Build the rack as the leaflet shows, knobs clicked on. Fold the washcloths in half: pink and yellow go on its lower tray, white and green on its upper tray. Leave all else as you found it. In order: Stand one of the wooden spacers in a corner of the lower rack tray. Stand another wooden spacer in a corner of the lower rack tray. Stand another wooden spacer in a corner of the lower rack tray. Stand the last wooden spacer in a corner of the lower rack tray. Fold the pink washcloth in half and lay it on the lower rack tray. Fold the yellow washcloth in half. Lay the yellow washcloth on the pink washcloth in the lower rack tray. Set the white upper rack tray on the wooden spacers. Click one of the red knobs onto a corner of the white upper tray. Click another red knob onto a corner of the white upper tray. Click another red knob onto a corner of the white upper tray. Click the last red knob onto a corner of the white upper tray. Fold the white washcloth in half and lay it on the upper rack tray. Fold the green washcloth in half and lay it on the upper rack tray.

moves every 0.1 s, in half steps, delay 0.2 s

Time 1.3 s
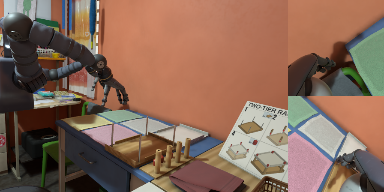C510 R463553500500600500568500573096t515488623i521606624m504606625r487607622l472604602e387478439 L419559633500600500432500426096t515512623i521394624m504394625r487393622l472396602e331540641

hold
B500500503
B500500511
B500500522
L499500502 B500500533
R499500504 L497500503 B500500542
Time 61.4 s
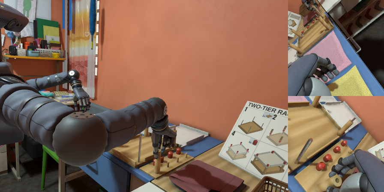C510 R517583432500600500546500589014t516531624i524560625m507558626r491540559l479540553e471534339 L407579549500600500430500572049t515485624i521421625m504421625r488420622l472418609e319553553

R500446500r499501499l500501499
R500424500
R500414500
R498414501i498495498r500501499
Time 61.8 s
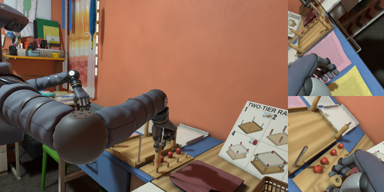C510 R517575432500600500546500589014t516531624i524561626m507558626r490541557l479541552e471533339 L407579549500600500430500572049t515485624i521421625m504421625r488420622l472418609e319553553

R495414505
R490418509
R473430524e517488525 Le498500501
R456446536
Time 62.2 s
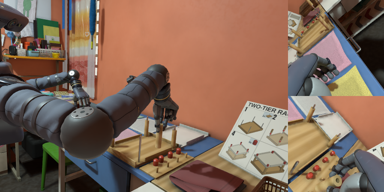C510 R517558432500600500546500589014t516531624i524561625m507558626r490542556l478542551e474532341 L407579549500600500430500572049t515485624i521421625m504421625r488420622l472418609e319553553

R444468548
R439492551
R448512545t500512497i499494498m499494497r500501499
R463524532t500513496i499493498m499493497
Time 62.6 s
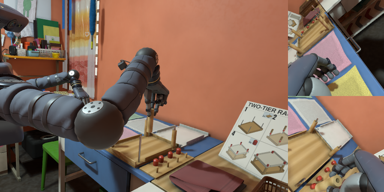C510 R506546441500600500546500589014t516531624i523561625m507558626r490542556l478542551e478530348 L407579549500600500430500572049t515485624i521421625m504421625r488420622l472418609e319553554

R479526516t500514496
R493522504t500512497i499494498m500494497
Rt500509498i499495499m500495498
R500504500
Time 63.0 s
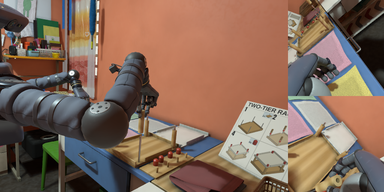C510 R499551447500600500546500589013t516531624i524560625m506558625r490543556l478542551e480531351 L407579549500600500430500572049t515485624i521421625m504421625r488420622l472418609e319553554

hold
Ri499495498
R501500498
R505504497502500501500
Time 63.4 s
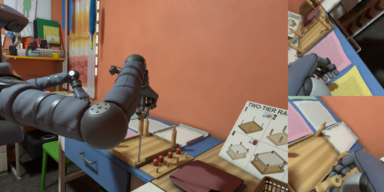C510 R499552447500600500546500589014t516531624i524560626m506558626r490543556l478542551e480532351 L407579549500600500430500572049t515485624i521421625m504421625r488420622l472418609e319553554

R508506498503500505500
R504508499
R500510500
R500510500
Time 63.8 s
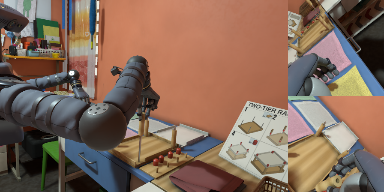C510 R500553446497600501546500589014t515531624i524560625m506558625r490543556l478542551e479532350 L407579549500600500430500572049t515485624i521421625m504421625r488420622l472418609e319553554

R500510500
R500512500
R500512500
R500510500
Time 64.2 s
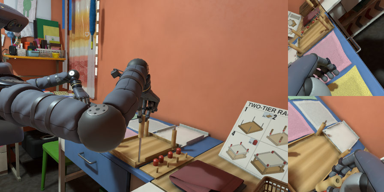C510 R500555446497600501546500589014t515531624i524560625m506558625r490543556l478542551e479532349 L407579549500600500430500572049t515485624i521421625m504421625r488420622l472418609e319553554

R500510500
R500510500
R500510500
hold
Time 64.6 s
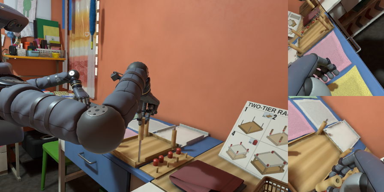C510 R500558447497600501546500589014t515531624i524560625m506558625r490543556l478542551e478533349 L407579549500600500430500572049t515485624i521421625m504421625r488420622l472418609e319553554

hold
hold
R498514501
R500530500
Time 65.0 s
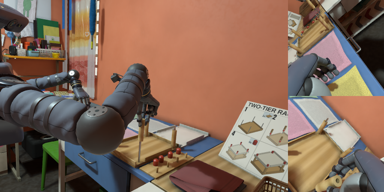C510 R500559447497600501546500589014t515531624i524560625m506558625r490543556l478542551e478533348 L407579549500600500430500572049t515485624i521421625m504421625r488420622l472418609e319553554

R500546500
R500558500
R500562500
R500562500
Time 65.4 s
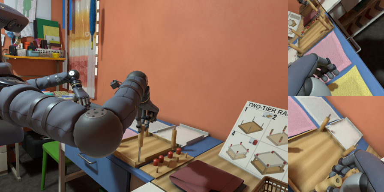C510 R500567447497600501546500589014t516531624i524560625m506558625r490543556l478542551e477534347 L407579549500600500430500572049t515485624i521421625m504421625r488420622l472418609e319553554

R499554498
R499540498
R500526500t499510497
R500516500
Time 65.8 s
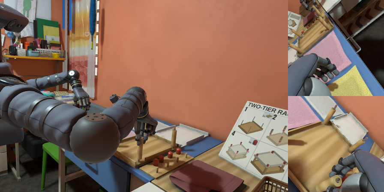C510 R500579447497600501546500589014t516531624i524561625m506558625r490543556l478542551e476536346 L407579549500600500430500572049t515485624i521421625m504421625r488420622l472418609e319553554

R500508500
hold
hold
Rt499507498i499496499m500496498
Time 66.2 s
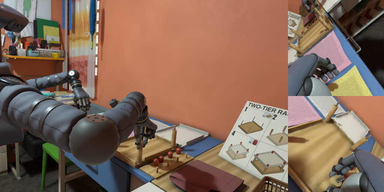C510 R500582447497600501546500589014t515530624i524561625m506558626r490543556l478542551e476537345 L407579549500600500430500572049t515485624i521421625m504421625r488420622l472418609e319553554

Rt500502500i500499500m500499500
Rt500499500i500501500m500501500
Rt500498500i500502500m500502500
Rt500497500i500503500m500503500
Rt500496500i500504500m500504500
Rt500489500i500512500m500514500r500498504l500499502
Rt500487500i500515500m500518500r500499504l500498505
Rr500498507l500499504
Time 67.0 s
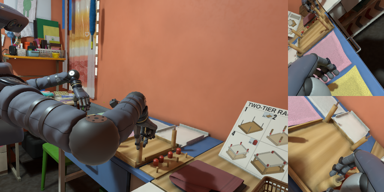C510 R500582447497600501546500589021t515527625i524564625m506562626r490543556l478542551e476537345 L407579549500600500430500572049t515485624i521421625m504421625r488420622l472418609e319553554

hold
Rr500500503l500500502
Rr500500502
Rr500500502
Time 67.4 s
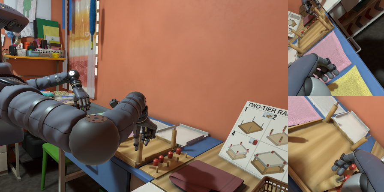C510 R500582447497600501546500589049t515515625i524579626m506579626r490540563l478540556e476537345 L407579549500600500430500572049t515485624i521421625m504421625r488420622l472418609e319553554

Rl500500502
Rr500500502
Rl501500501
Rl501499501
R500498500 L500498500
R500490500e500486500 L500492500e500494500
R500478500e500470500 L500478500e500478500
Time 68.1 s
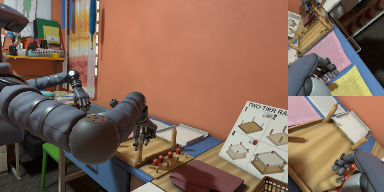C510 R500582447497600501546500589050t515514625i524579625m506580626r490540566l479539559e476537345 L407579549500600500430500572049t515485624i521421625m504421625r488420622l472418609e319553554

R500462500e500462500 L500462500e500464500
R499452498e500460500 L500450500e502458499
R499450498e500458500 L500448500e502456499
R500452500e500454500 L500452500e500454500
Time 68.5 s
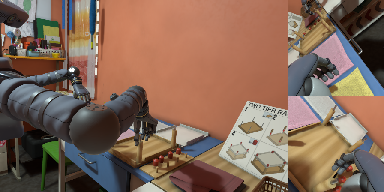C510 R500576447497600501546500589050t515514625i524579625m506580626r490540566l479539559e476532345 L407573549500600500430500572049t515485624i521421625m504421625r488420622l472418609e319549554

R501454502e500454500 L500456500e498456501
R500460500e500458500 L498460501e498460501
R500464500e500464500 L500464500e498464501
R500466500e500468500 L500468500e500466500
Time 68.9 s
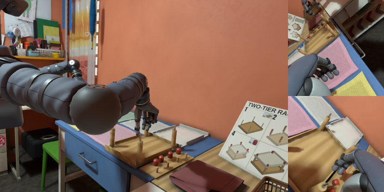C510 R500566447497600501546500589050t515514625i524579625m506580626r490540566l479539559e476522345 L407563549500600500430500572049t515485624i521421625m504421625r488420622l472418609e319539554

R500468500e500466500 L500468500e499466498
R498476501e500464500 L500474500e497466497
R498488501
hold
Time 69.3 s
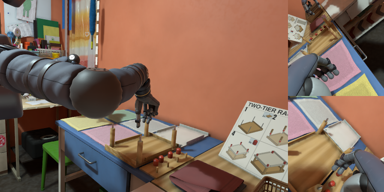C510 R500558447497600501546500589050t515514625i524579625m506580626r490540566l479539559e476514345 L407555549500600500430500572049t515485624i521421625m504421625r488420622l472418609e319531554

hold
hold
hold
hold
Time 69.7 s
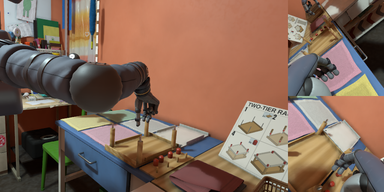C510 R500557447497600501546500589050t515514625i524579625m506580626r490540566l479539559e476511345 L407554549500600500430500572049t515485624i521421625m504421625r488420622l472418609e319529553

Rt500497501i500504501m500501500r500499501
Rt500489501i499512501m500508500r500498512l500499504
Rt500481500i498521500m499518501r498509538l501501526
Rt500479498i497520498m498523500r496546553l497524546
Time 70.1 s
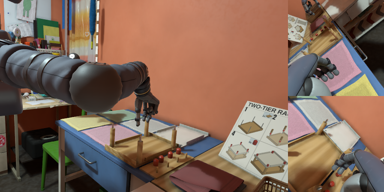C510 R500557447497600501546500589054t515512625i524582626m506580626r490540567l479539559e476511345 L407554549500600500430500572049t515485624i521421625m504421625r488420622l472418609e319529553

Rt500484497m498518499r496564540l492558539
Rt500492498i499506498r499555515l491560517
R500500500r501524500l495540497
Rr501510498l500516494
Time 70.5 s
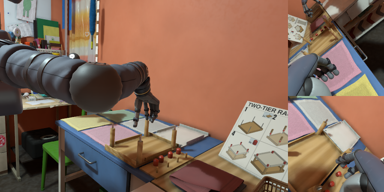C510 R500557447497600501546500589096t515490623i521604625m504604626r486590624l473577609e476511345 L407554549500600500430500572049t515485624i521421625m504421625r488420622l472418609e319529553

hold
Rl501503498 B505500500
Rr500501500 B517500502
B532500504
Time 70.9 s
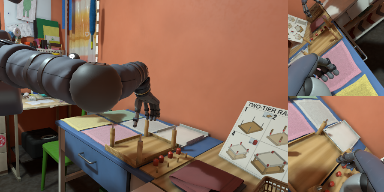C510 R500557447497600501546500589096t515488623i521606624m504606625r487606621l472603603e476511345 L407554549500600500430500572049t515485624i521421625m504421625r488420622l472418609e319529553

B545500506
B553500508
B557501508
B555501508
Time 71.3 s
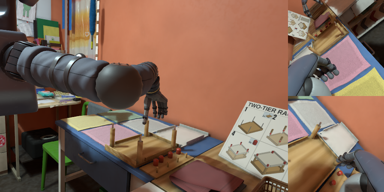C510 R511557459497600501545500589096t515488623i521606624m504606625r487607621l472602603e486511355 L417554560500600501429500571049t515485624i521421625m504421625r488420622l472418609e327529562

B548500506
B538500503
B524500503
B509500502
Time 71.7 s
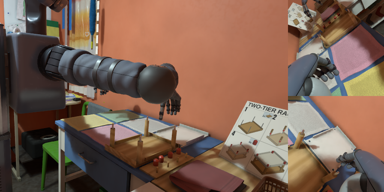C510 R528558478497600501543501590096t515488623i521606624m504606625r487607621l472602603e505511374 L431555577500600500428500569049t515485624i521421625m504421625r488420622l472418609e341529577

hold
hold
hold
hold
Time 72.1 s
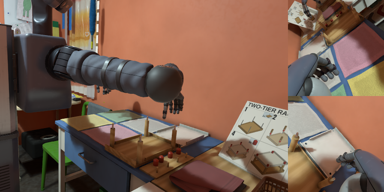C510 R530557481497600501543500590096t515488623i521606624m504606625r487607621l472602603e510511379 L433554580500600500428500569049t515485624i521421625m504421625r488420622l472418609e345529581

hold
hold
hold
hold
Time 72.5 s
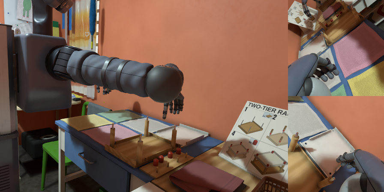C510 R530557481497600501543500590096t515488623i521606624m504606625r487607621l472602603e510511379 L433554580500600500428500569049t515485624i521421625m504421625r488420622l472418609e345529581

hold
R494500508500496500500t500501500i500499500m500499500r500499500l500502499 L502502493
R481498515500490500500t500503501i500497501m500497500r500496500l500499500 L501504481
R466498528500480500500t500507502i500495502m500496500l500499500 L501510463
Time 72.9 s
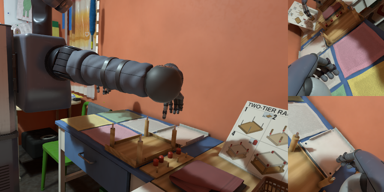C510 R530557481497600501543500590096t515488623i521606624m504606625r487607621l472602603e510511379 L433554580500600500428500569049t515485624i521421625m504421625r488420622l472418609e345529581

R452498539499472498500t500505501i500495501m500496500r500496500l500498501 L503514450500502500500
R448498545499468498500t500505501i500496501m500501500r500497500l500499501 L506516445
R448498545500468500500t500510502i500494501m500499500r500495500l500497502 L506516443
R448498545502468499500t500501500i500499500l500499501 L506514443
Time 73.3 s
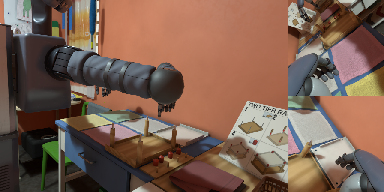C510 R523557487498600501530500596093t515493625i521601626m504602625r487603622l472601603e512513383 L433556572500600501428500570049t515485624i521421625m504421625r488420622l472418609e344530580

R446498545502468499500t500511501i500495501m500495500r500496500l500496502 L506514443500502500500
R446498545500468500500t500497499i500500499m500497500r500497500l500498501 L504516443
R448500545500468500500t500500499i500498499m500495500r500495500l500496502 L504516443
R448498545500468500500m500495500l500496502e515506558 L506516443
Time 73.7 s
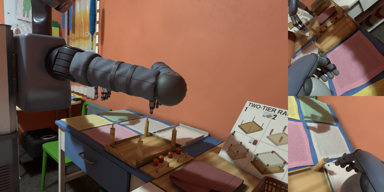C510 R510556498498600500502500600081t515502626i521596626m504600625r487597621l472598606e516516393 L435560558500600501429499570049t515485624i521421625m504421625r488420622l472418609e344532580

R448498545500468500500t500501499i500497500m500495500r500495500l500496502e514504560 L506516443498502501500
R448498545502468499500t500503500i500495500m500495500r500496500l500496502e510508563 L504514443
R446498545502468499500t500504500i500495500m500495500r500495500l500495502e508510564 L506514443
R446498545502468499500t500504500i500496500m500495500r500496500 L506518445499502498500
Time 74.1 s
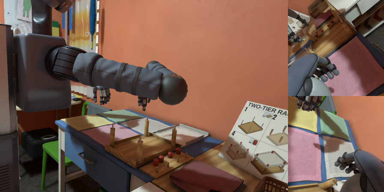C510 R499556507498600500480500598079t515500625i521594625m504594625r488592621l472594608e520518406 L436563547499600500429499571049t515485624i521421625m504421625r488420622l472418609e346535579

R448498545500470500500t500504500i500495500m500495500r500495500l501495501 L507522447
R448500545499470498500t500504500i500495500m500495500r500496500 L509526448
R446506545501468498500t500504500i500495500m500495500r500495500l500497500 L510530452
R446520545500468500500t500504500i500495500m500495500r500496500l500497499 L513536455
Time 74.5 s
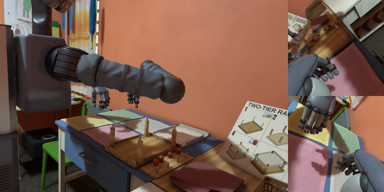C510 R486556518499600500455500589067t515505625i521587625m504588625r488586621l473587610e521521421 L438568533500600500430500572049t515485624i521421625m504421625r488420622l472418609e350540578

R448534545500470500500t500504500i500495500m500495500r500496500l500497499 L514540459500502500500
R456554538502476499500t500504500m500496500l500498500 L516544465
R466572529502484499500t500504500e484532535 L517548471
R480582518t500502500i500498500 L518550475
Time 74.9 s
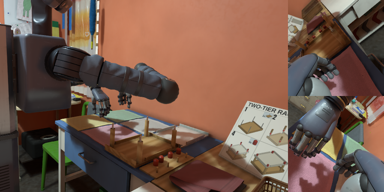C510 R474562528500600500435500576056t515510625i521581625m504581625r488581621l473583609e519524437 L441576524500600500431500572049t515485624i521421625m504421625r488420622l472418609e356546575

R488586509500498500500t500509499i500494499m500497499 L519552478
R491588506t500502500i501500500m500499500 L520552480
R493586506i500502500 L520550482
R493578506 L516546483
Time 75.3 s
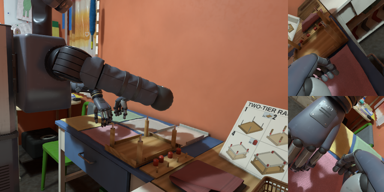C510 R470580532500600499431501572046t515516624i521576625m504579625r488580621l473582610e516533442 L445588518500600500431500572049t515485624i521421625m504421625r488420622l472418609e360552572

R493566504 L513540486
R495548503 L510528491
R497528503 L507516494
R498512501
